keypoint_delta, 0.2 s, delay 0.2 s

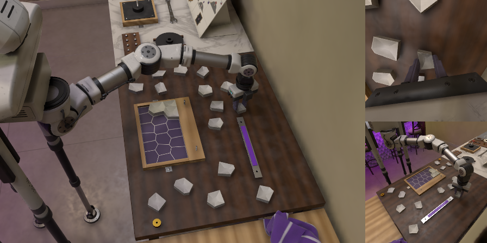R 238 1129 977, -1 100 1, 89 0 46, 33. Base. Camera 1154, 0 78 62, 100 0 0

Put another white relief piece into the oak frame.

R500490500529500515471500485 B500500500
